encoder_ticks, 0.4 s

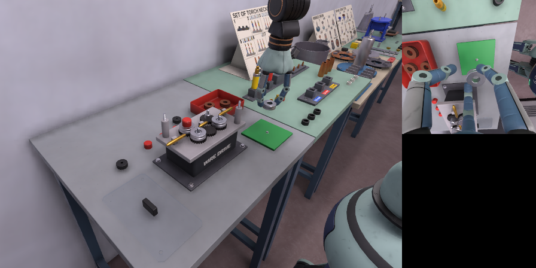R joints 21 14 120 4 39 -168, 371 -147 122, 1 -1 -100, -81 58 -1, 43, tips 0 -35 146, 23 11 154, -25 12 154. Torso joints 292. Base. Camera 68 484 467, 54 -60 -59, -73 -68 3
2289,2210,3413,2091,2491,134,43,0,-35,146,23,11,154,-25,12,154,292,0,0,2048

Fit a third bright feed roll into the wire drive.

2130,2182,3333,2064,2600,116,28,0,-35,146,10,10,150,-12,10,151,292,0,0,2048
